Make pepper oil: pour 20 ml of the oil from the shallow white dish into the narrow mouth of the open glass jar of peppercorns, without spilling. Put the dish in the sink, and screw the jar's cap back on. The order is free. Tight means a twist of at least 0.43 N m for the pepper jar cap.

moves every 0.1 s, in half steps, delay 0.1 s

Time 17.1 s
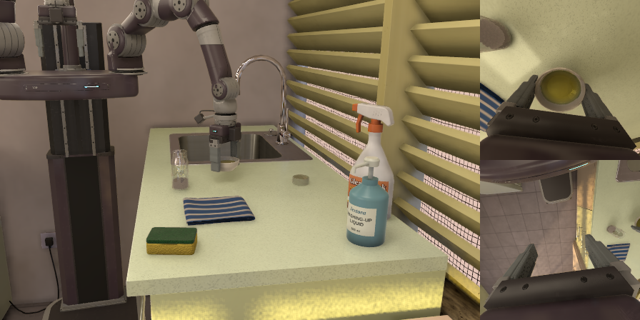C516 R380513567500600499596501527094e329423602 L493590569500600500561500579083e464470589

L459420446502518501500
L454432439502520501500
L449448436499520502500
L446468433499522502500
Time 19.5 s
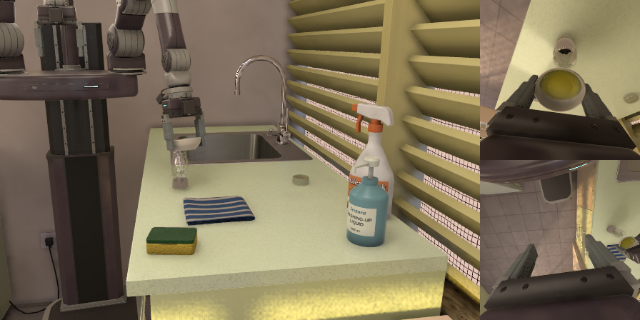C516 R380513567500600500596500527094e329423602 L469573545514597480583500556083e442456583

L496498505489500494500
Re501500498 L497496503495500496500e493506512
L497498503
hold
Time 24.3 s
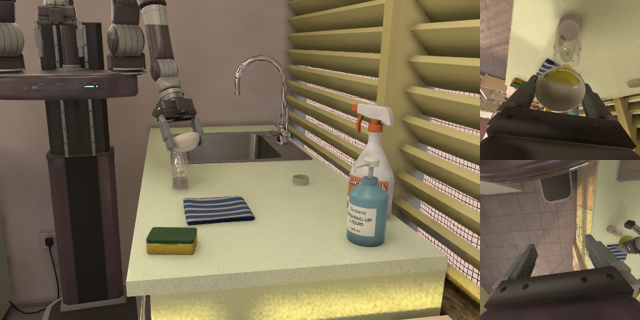C516 R380513567500600499596500527094e329423602 L469572544531584454583500556083e434461595

L497500500509500508500
L497500503515500510500
L495500506517500511500
L496498505518500512500
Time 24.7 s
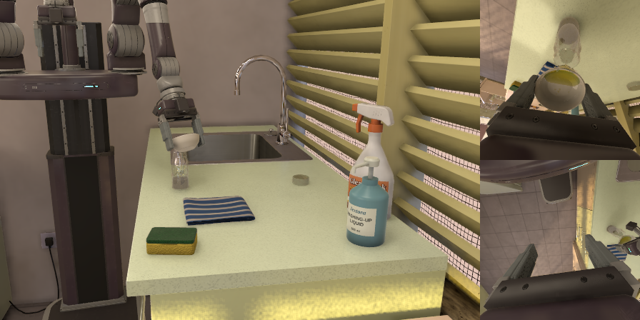C516 R380513567500600499596500527094e329423602 L469572544526588461583500556083e435460594

L495500506518500512500
L495500506518500512500
L494500508518500512500
L495500506520500511500
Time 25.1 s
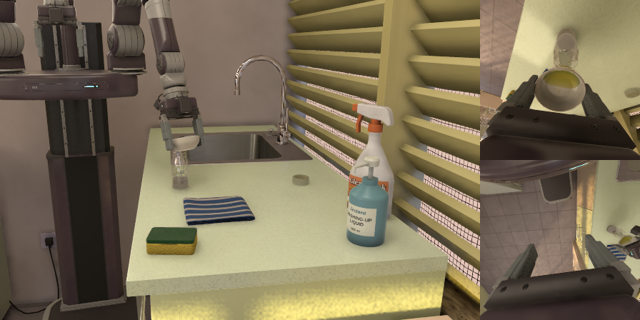C516 R380513567500600499596500527094e329423602 L468573545517595474583500556083e437460591

L495502509520500511500
L495502509518500512500
L494502508518500512500
L495502506517500511500
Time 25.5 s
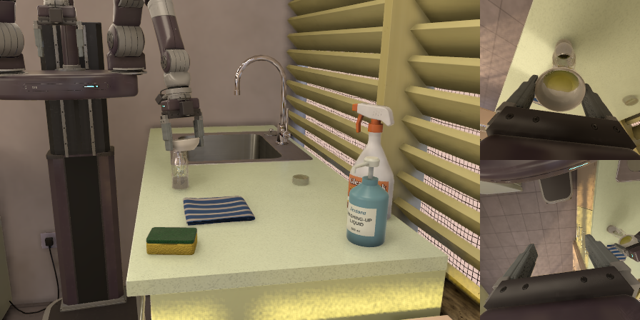C516 R380513567500600499596500527094e329423602 L468574547509599487583500556083e439462588

L495500506515500510500
L495500506511500506500
hold
hold
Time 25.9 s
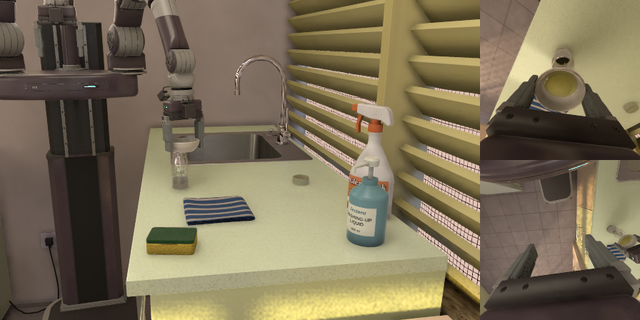C516 R380513567500600499596500527094e329423602 L467575548503600497583500556083e440464586

hold
hold
hold
hold
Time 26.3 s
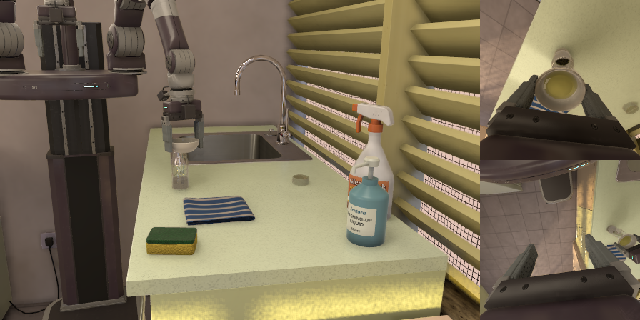C516 R380513567500600499596500527094e329423602 L467575548503600496583500556083e440464586

R496500502500486500500 L499494502
R496500502500474500500 L497490503502500501500
R497500503500468500500 L497490503503498503500
R497498503500464500500 L498490506503498503500
